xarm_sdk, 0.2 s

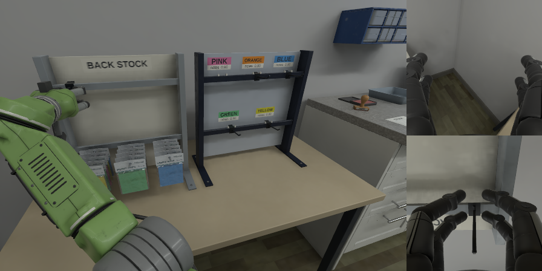R 690 322 352, 98 20 -9, -20 98 0, 22, tips 18 -19 147, 18 19 147, -18 19 147, -18 -19 146. L 325 587 371, 52 83 -20, 85 -48 21, 126, tips 18 74 147, 18 -74 147, -18 -74 147, -18 74 147. Base. Head -5 27. Camera 124 -5 506, 89 -8 -46, -9 -100 0
right.set_servo_cartesian([689.9, 322.2, 352.4, -178.8, 84.8, -167.4])
right.set_gripper_position(145)
right.move_thumb(18.4, -18.9, 146.9)
right.move_index(18.4, 18.7, 146.6)
right.move_middle(-18.4, 18.8, 146.7)
right.move_ring(-18.4, -19.2, 146.5)
left.set_servo_cartesian([324.6, 587.3, 370.7, 134.4, -73.2, 105.0])
left.set_gripper_position(850)
left.move_thumb(18.4, 74.0, 146.6)
left.move_index(18.4, -74.1, 146.5)
left.move_middle(-18.4, -74.1, 146.5)
left.move_ring(-18.4, 74.1, 146.5)
base.move(0.0, 0.0, 0.0)
head.move(-5.0, 27.1)

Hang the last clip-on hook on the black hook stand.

right.set_servo_cartesian([694.3, 323.4, 352.4, -179.7, 84.9, -168.1])
right.set_gripper_position(144)
right.move_thumb(18.4, -18.5, 147.1)
right.move_index(18.4, 18.7, 146.7)
right.move_middle(-18.4, 18.8, 146.8)
right.move_ring(-18.4, -18.9, 146.9)
head.move(-5.1, 27.2)
